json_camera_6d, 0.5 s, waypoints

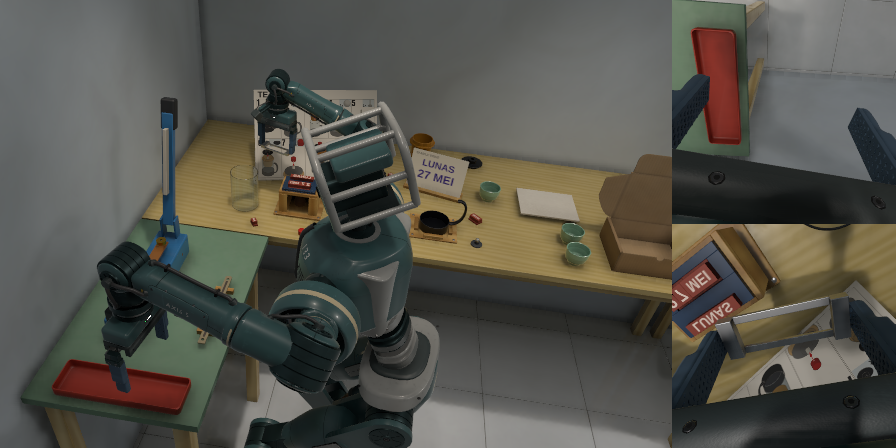R -183 -245 1829, -7 79 61, -88 -33 33, 97. L -329 229 1009, -7 79 61, -30 57 -77, 110. Base. Camera 1897, 7 -79 -61
{"right": {"position": [-0.183, -0.245, 1.829], "rotation": [-0.461, 0.512, -0.725, -0.885, -0.331, 0.328], "gripper": 0.097}, "left": {"position": [-0.329, 0.229, 1.009], "rotation": [0.952, 0.233, -0.196, -0.297, 0.570, -0.766], "gripper": 0.110}, "base": [0.000, 0.000, 0.000]}

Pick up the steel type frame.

{"right": {"position": [-0.184, -0.245, 1.829], "rotation": [-0.461, 0.513, -0.725, -0.885, -0.331, 0.329], "gripper": 0.082}, "left": {"position": [-0.330, 0.229, 1.009], "rotation": [0.952, 0.234, -0.195, -0.297, 0.571, -0.765], "gripper": 0.110}, "base": [-0.039, 0.032, -0.092]}
